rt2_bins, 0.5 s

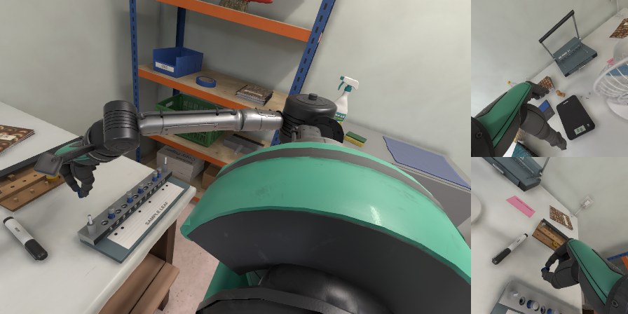R 478 -333 849, 5 -1 -100, 100 -7 5, 1, tips 15 36 124, 16 58 125, 7 45 63, -10 42 56, -22 42 51. L 516 242 1132, 0 0 -100, -100 0 0, 96, tips 15 12 123, 21 -106 124, 4 -106 125, -13 -107 122, -28 -104 102. Base. Head -72 30. Camera 128 -86 1227, 15 -82 -55, -93 -31 21

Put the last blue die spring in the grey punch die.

0 86 134 112 129 128 197 255 128 128 128 128 128 128 128 128 128 128 128 128 128 128 128 128 128 128 128 128 128 0 128 128 128 128 128 128 128 128 128 128 128 128 128 128 128 128 128 128 128 128
